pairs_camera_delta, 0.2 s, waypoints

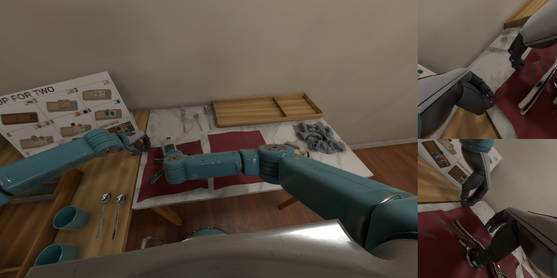R -169 66 618, -11 35 93, -35 -89 29, 59, tips 15 10 125, 21 84 125, 4 84 125. L -285 44 636, 9 59 80, -8 81 -59, 0, tips 16 -42 121, 21 -56 123, 4 -57 124. Base. Camera 1401, 0 -61 -79

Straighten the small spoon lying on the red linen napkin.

R: position x=+7 y=+3 z=+1 rotation rx=+0.2 ry=+0.1 rz=+0.0 grip=+1 thumb thumb_x=+0 thumb_y=-1 thumb_z=+0 index index_x=+0 index_y=+0 index_z=+0 middle middle_x=+0 middle_y=+0 middle_z=+0 | L: position x=+0 y=+0 z=+0 rotation rx=-0.3 ry=-0.5 rz=-0.6 grip=+1 thumb thumb_x=+0 thumb_y=-2 thumb_z=-1 index index_x=+0 index_y=+3 index_z=-1 middle middle_x=+0 middle_y=+0 middle_z=+0 | base forward=+0 left=+0 turn_left=+0.0
